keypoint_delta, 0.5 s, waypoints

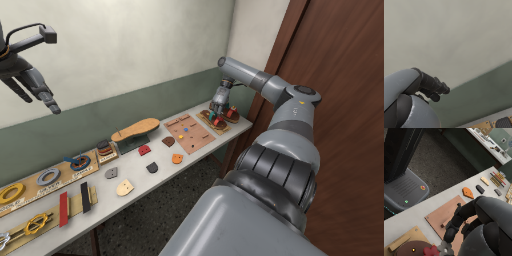R 152 442 572, 1 100 1, -59 1 -81, 7, tips 17 28 108, 25 60 109, 6 44 68, -13 41 61. L -393 198 310, 0 100 0, 77 0 -64, 96, tips 17 13 122, 29 -106 123, 6 -107 125, -18 -107 121. Camera 538, 0 69 72, 100 0 0

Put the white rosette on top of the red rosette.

R490525502516499492521500500t501501499i500498499m500500500r500500500 L500500500
